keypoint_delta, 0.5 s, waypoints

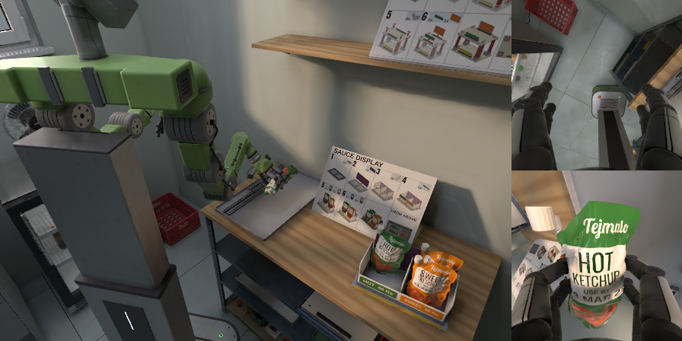R 62 820 1146, 62 76 -20, -47 56 68, 47, tips 19 -33 147, 18 30 148, -18 29 148, -18 -31 148. L -431 657 1372, 0 100 0, 97 0 -23, 126, tips 18 74 147, 18 -74 147, -18 -74 147, -18 74 147. Base. Camera 931, -3 54 84, 100 5 0

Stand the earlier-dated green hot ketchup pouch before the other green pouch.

R491505505529472536531474476t500504499i500493499m500492498r500508499 B500500500
